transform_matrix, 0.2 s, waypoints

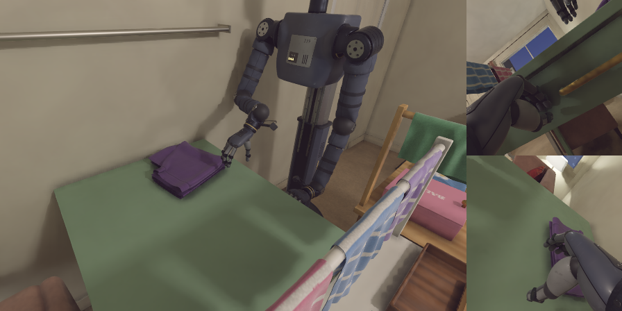R 467 26 893, 11 4 -99, 99 -7 11, 88, tips 15 -5 124, 21 99 125, 4 98 125, -13 99 122, -27 98 106. L 363 203 697, 82 -7 -57, -57 0 -82, 8, tips 15 -36 125, 21 -58 126, 4 -60 126, -12 -59 122, -27 -61 109. Base. Camera 1039 646 1441, -56 -64 -53, -76 65 3
right matrix: 0.069 0.991 0.114 0.467 0.996 -0.074 0.042 0.026 0.050 0.111 -0.993 0.893; gripper: 0.088; thumb: 0.015 -0.005 0.124; index: 0.021 0.099 0.125; middle: 0.004 0.098 0.125; ring: -0.013 0.099 0.122; little: -0.027 0.098 0.106
left matrix: -0.057 -0.570 0.820 0.363 -0.998 0.003 -0.068 0.203 0.036 -0.822 -0.569 0.697; gripper: 0.008; thumb: 0.015 -0.036 0.125; index: 0.021 -0.058 0.126; middle: 0.004 -0.060 0.126; ring: -0.012 -0.059 0.122; little: -0.027 -0.061 0.109
base: 0.000 0.000 0.000

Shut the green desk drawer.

right matrix: 0.069 0.992 0.109 0.468 0.996 -0.074 0.045 0.026 0.053 0.106 -0.993 0.893; gripper: 0.089; middle: 0.004 0.099 0.125; ring: -0.013 0.100 0.122; little: -0.027 0.099 0.105
left matrix: -0.060 -0.574 0.817 0.370 -0.998 0.008 -0.067 0.202 0.032 -0.819 -0.573 0.698; gripper: 0.011; thumb: 0.015 -0.035 0.125; index: 0.021 -0.059 0.126; middle: 0.004 -0.065 0.127; ring: -0.012 -0.060 0.122
